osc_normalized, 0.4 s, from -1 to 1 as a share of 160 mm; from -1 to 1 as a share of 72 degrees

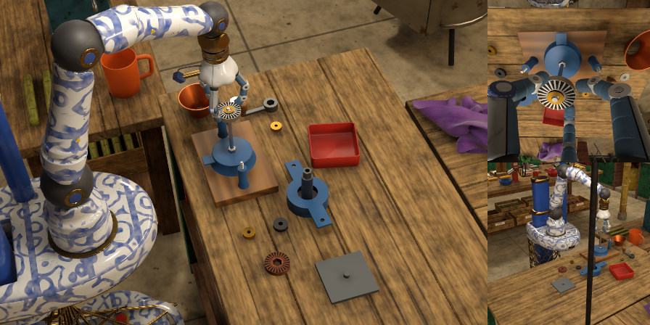R 439 149 996, 1 -1 -100, 49 87 0, 48, tips 0 -39 147, 17 10 142, -32 20 147. Base. Camera 179 -1192 2295, 15 66 -74, 96 -27 -5

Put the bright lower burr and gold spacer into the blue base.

[-0.003, -0.004, -0.089, -0.034, -0.020, 0.000, 0.55, 0.000, 0.028, -0.012, -0.029, -0.014, -0.010, 0.029, -0.021, -0.018, 0.000, 0.000, 0.000]
